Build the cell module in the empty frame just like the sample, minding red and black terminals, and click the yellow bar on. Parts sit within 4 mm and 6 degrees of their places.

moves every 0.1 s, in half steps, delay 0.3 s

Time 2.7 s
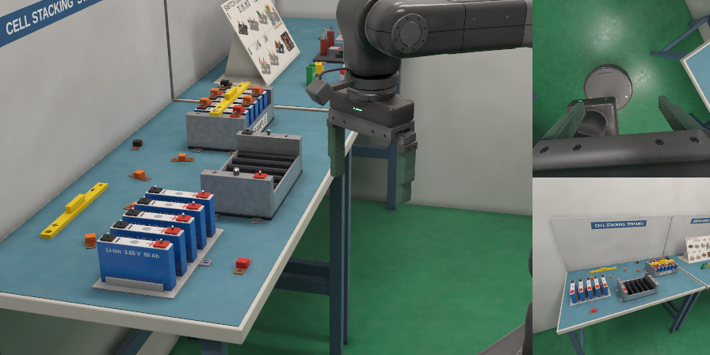C524 R535617511500600500435500576110e625550526

hold
B500498498
B500493494
B501486489
B501479483
B501473476
B500466470
B500460465
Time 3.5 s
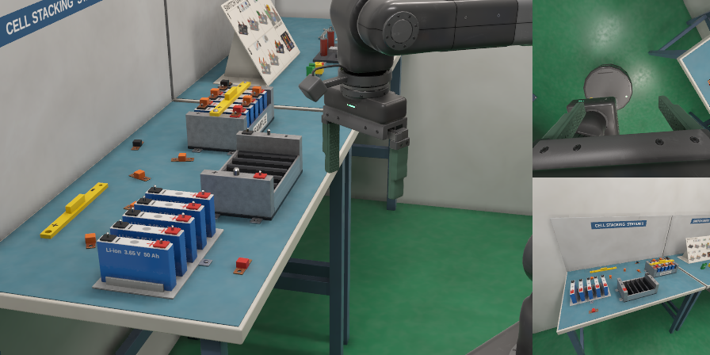C524 R531617517500600500437500578110e622550530

R499500503 B500454461
B501449456
B501444452
B500440448
B499436445
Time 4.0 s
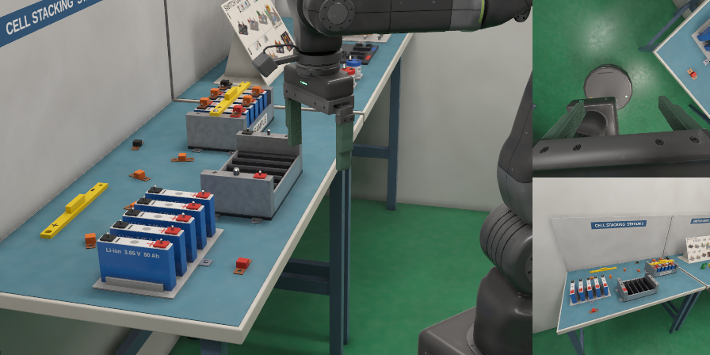C524 R515617548500600500448500585110e607550548

B499433442
B499431440
B500429438
B500427437
B499426437
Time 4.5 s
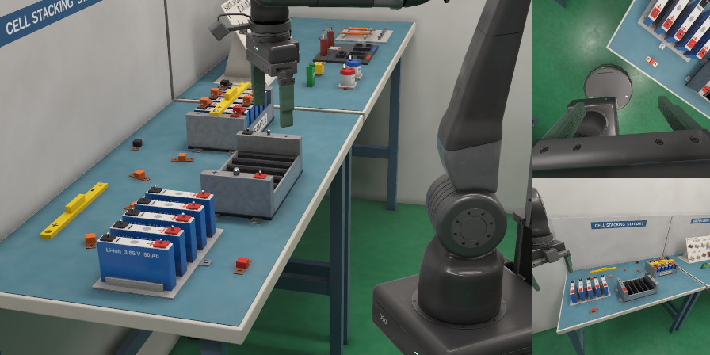C524 R501617593500600500465500594110e593550572

B499426437
B499427437
B499429438
B499431440
B499433442
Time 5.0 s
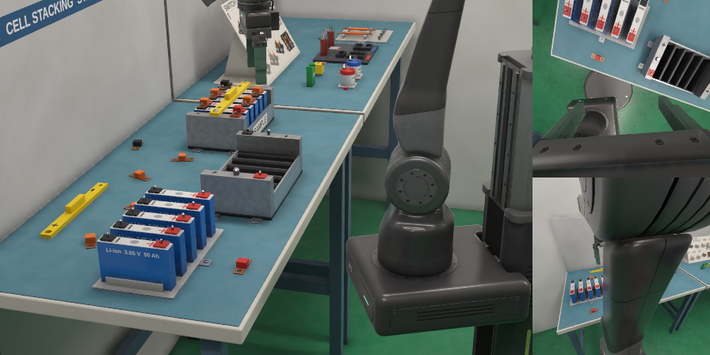C524 R495617658500600500490500600110e578550618

B500436445
B500440448
B500445452
B500450456
B500455461
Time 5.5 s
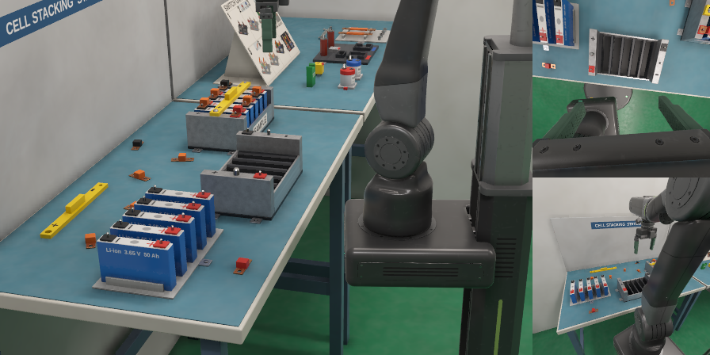C524 R503617707500600500509500600110e576550648

B501461466
B501467472
B501473477
B500480482
B500487488
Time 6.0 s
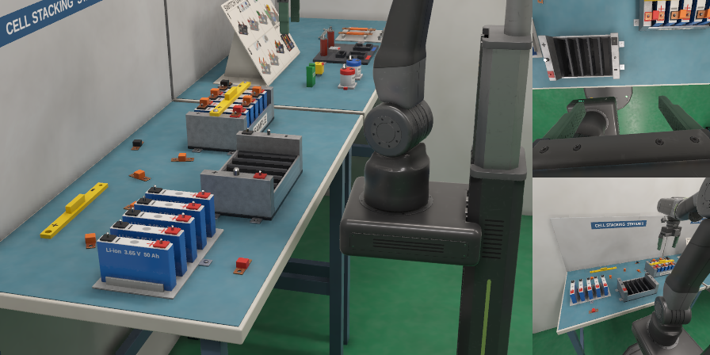C524 R515617745500600500525500597110e579550678

B500494495
hold
hold
hold
hold
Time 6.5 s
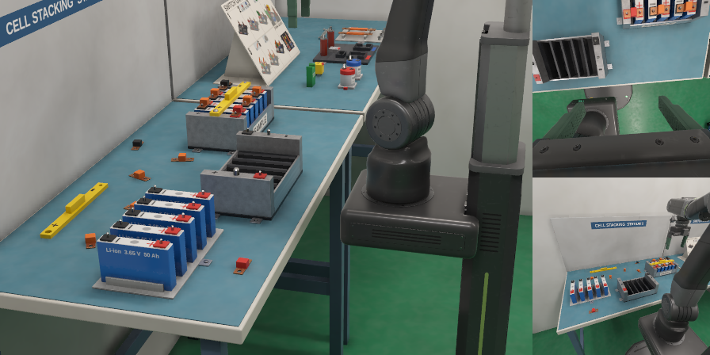C524 R519617754500600500529500596110e581550685

R493508488500500500460
R481518471500500500460
R462534446500500500460
R447548427
R437556414
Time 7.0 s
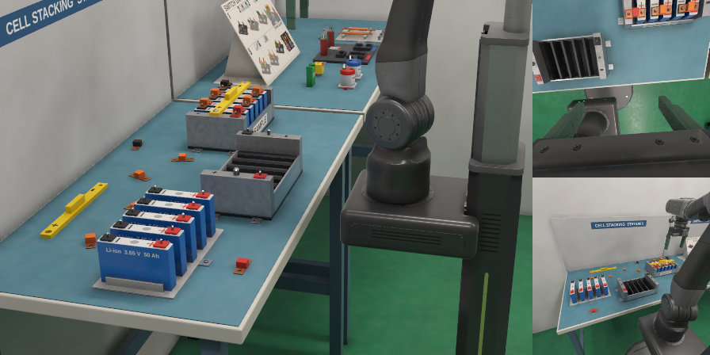C524 R517619751500600500529500596110e581550685

R434558406498500501460
R432558405498500501473
R432560405
R431560403
R431558403
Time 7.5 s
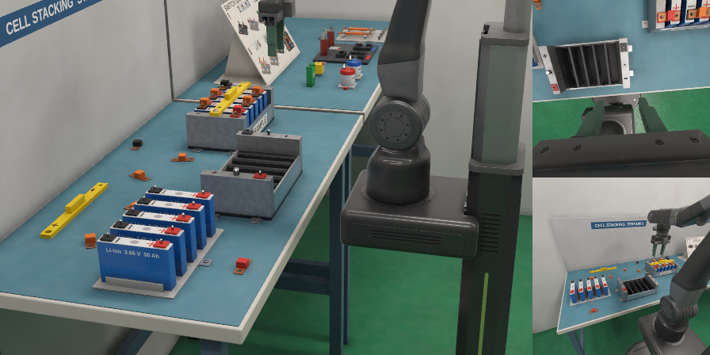C524 R503632731501600500529500596043e582550687

R433558402
R431558403
R431556403
R431556403
R431556403
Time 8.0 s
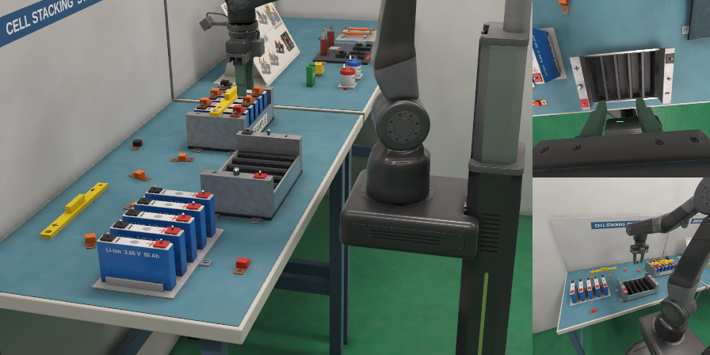C524 R485647705501600500529499596043e569549691

R431556403
R431556403
R432554405
R433552409
R439546417
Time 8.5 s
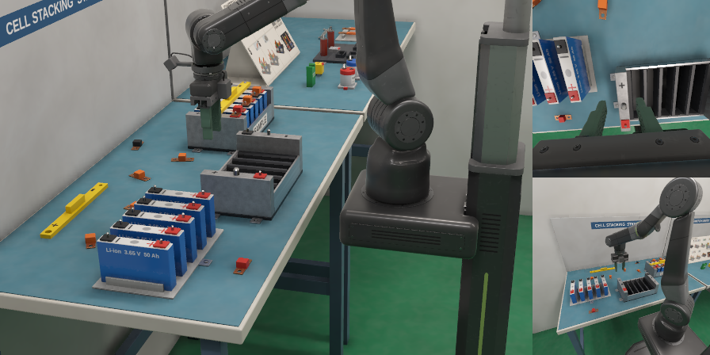C524 R465664677501600500529500596043e542554682

R457536440
R474524463
R489512485
hold
hold
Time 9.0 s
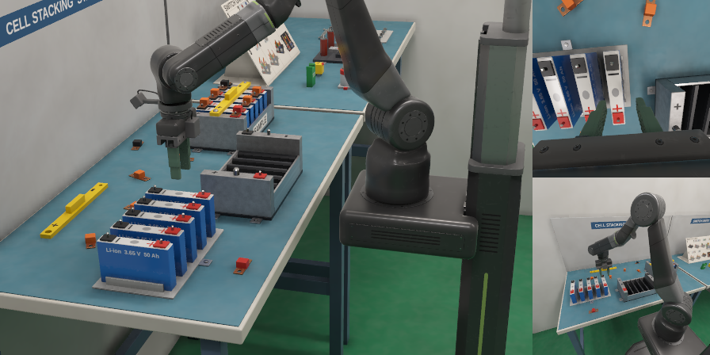C524 R452675658501600500529500596043e525562671

hold
hold
hold
R503498503
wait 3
R503512501
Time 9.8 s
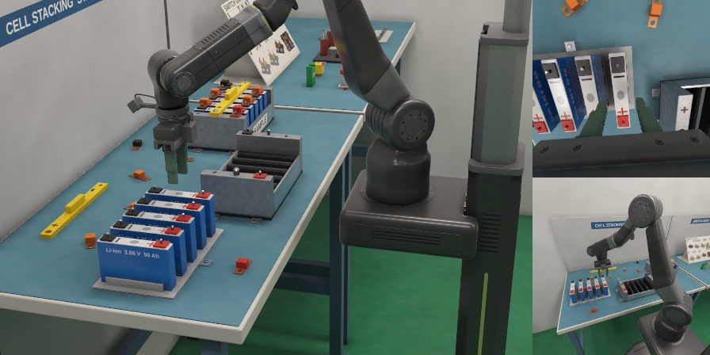C524 R451676658500600500529500596043e525562671

R502530499
R500550500
R500558500
R503550501
R503534501
R503516501
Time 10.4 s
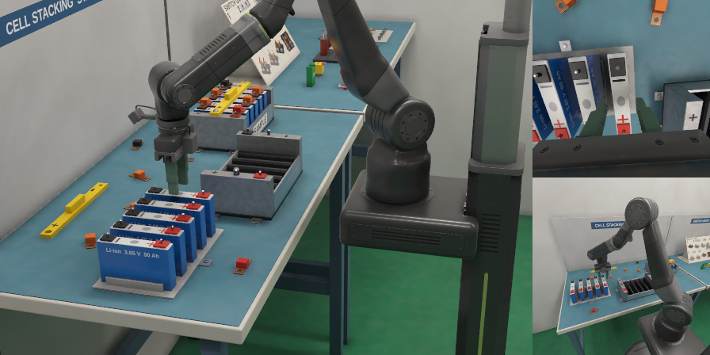C524 R451683657500600500529500596043e522564670

hold
hold
R503498503500500500460
R503498503500500500460
R503498501501500502460
hold
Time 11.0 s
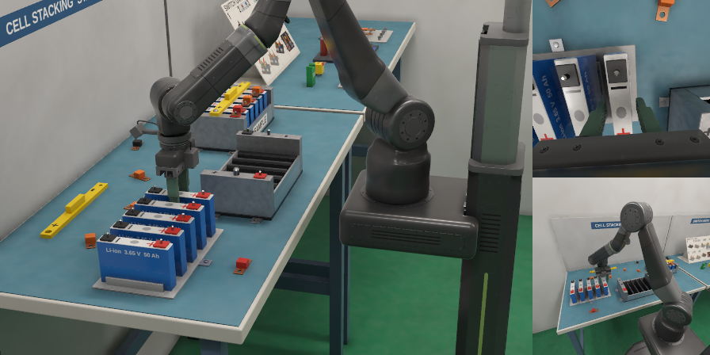C524 R451690657500600500529500596043e517567668

R503498501500500500500
R501498502500500500473
R501494502
R501480502
R501458502
R503420501
R505392502
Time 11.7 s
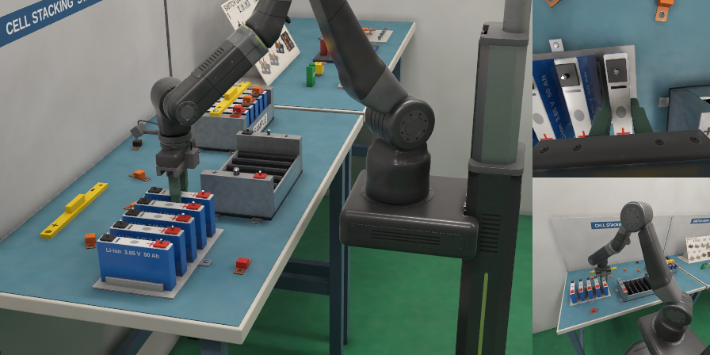C524 R451690657500600500529500596027e518567668

R510388509
R519408520
R545434544
R572450567
R590460586
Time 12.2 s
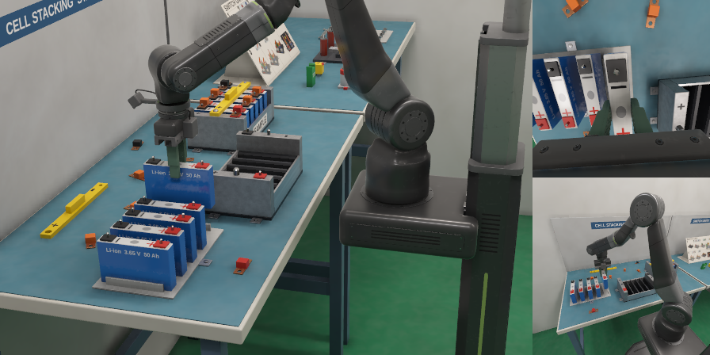C524 R453668659500600500529500596027e531559674

R595470590
R594480589
R586488581
R562498560
R537506536
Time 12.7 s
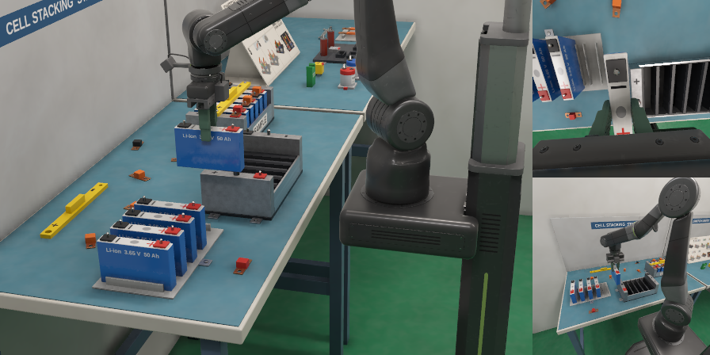C524 R470659676500600500529500596027e549552684

R515504515
R506498504
hold
hold
hold
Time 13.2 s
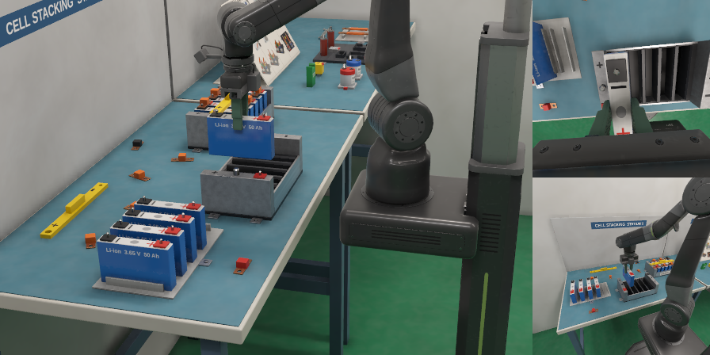C524 R484659689500600500529500596027e562550689

hold
R500496500
R499496498
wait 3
R503510501
R502532499
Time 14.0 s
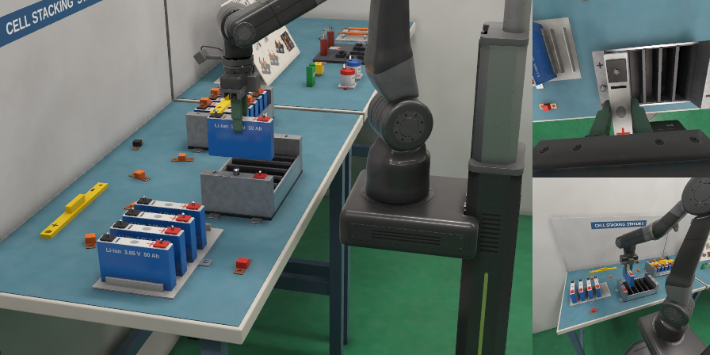C524 R484660689500600500529500596027e561550689

R502558499
R502574499
R503566501
R503552501
R503552501
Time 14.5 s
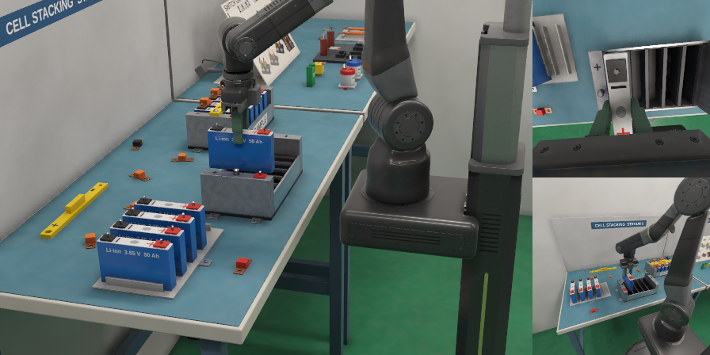C524 R484672689499600500529500596027e553551687

R503556501
R503546501
R503526501
R503508501
hold
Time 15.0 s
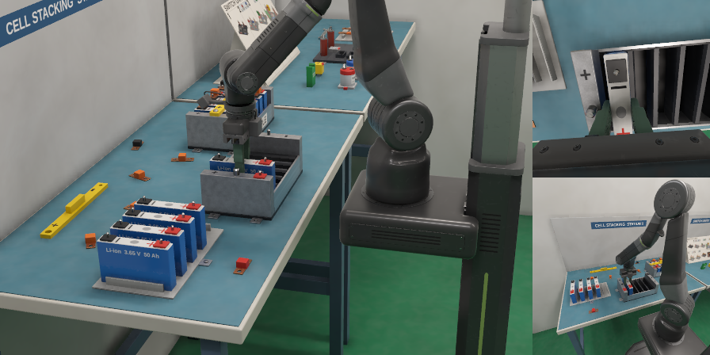C524 R484688689500600500529500596027e539555684

hold
R502502499500500500510
R502502499500500500505
hold
hold
hold
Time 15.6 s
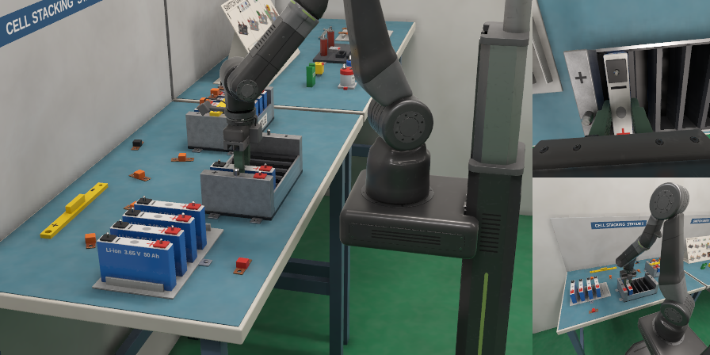C524 R484689689500600500529500596036e538555684

hold
R503488501
R501472502
R499450498
R498430494
R484430478500500500511
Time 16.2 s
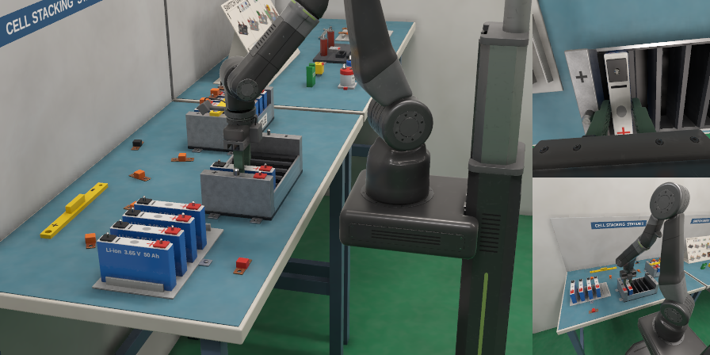C524 R484687689500600500529500596032e540555684

R461450454
R437474427
R422488407
R415496397
R414498395
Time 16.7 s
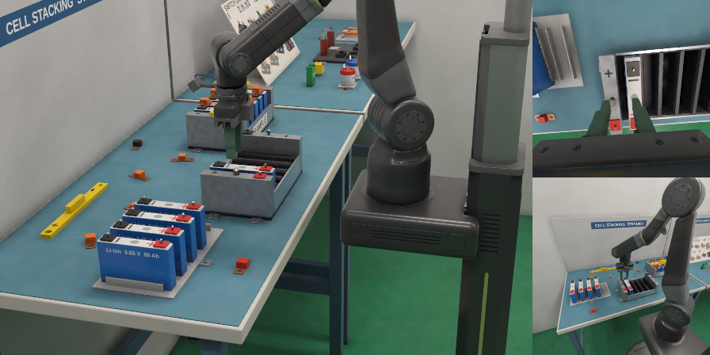C524 R476673679500600500529500596035e545553683

R415502397
R419506402
R433510420
R456512447
R478510474
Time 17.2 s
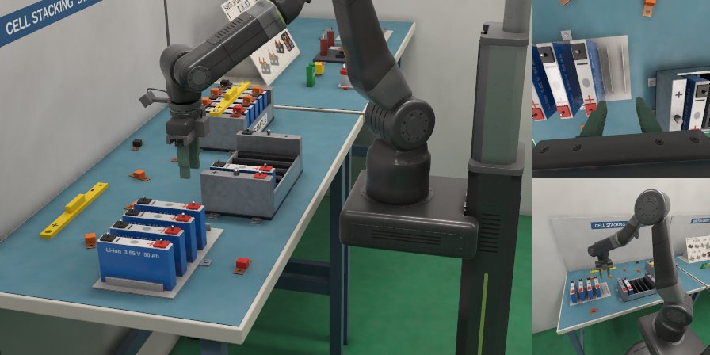C524 R454673652500600501529499596043e528562669

R495504493
R502500499498500501500
hold
hold
hold
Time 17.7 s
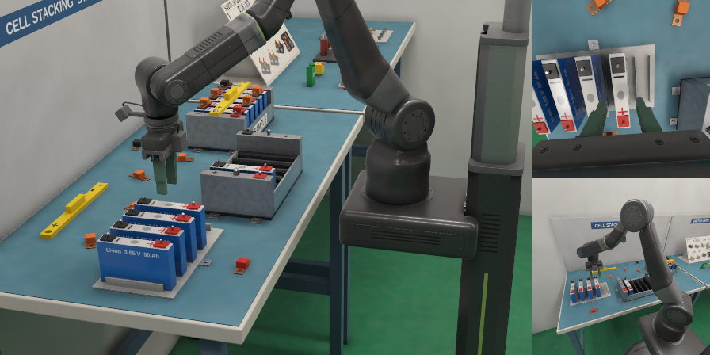C524 R447675644500600500529500596043e522566665

hold
R504498505
hold
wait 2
R502512499
R502530499
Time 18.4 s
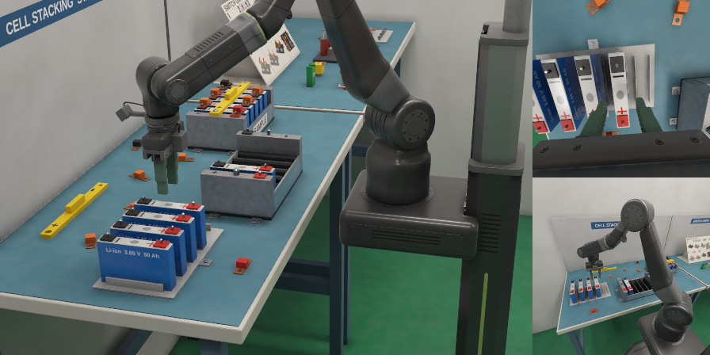C524 R447675644500600500529500596043e522565665

R500550500
R501560502
R503550501
R503532503
R503514503
R503504501
